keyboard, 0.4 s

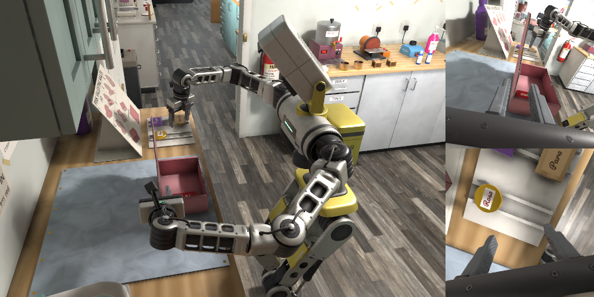R -181 747 1361, -13 99 12, 69 0 72, 75. L -170 658 786, -19 21 96, 98 0 20, 30. Base. Camera 842, 0 55 84, 100 -1 0

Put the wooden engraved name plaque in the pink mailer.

R> a19 f11 w107 e23 z3
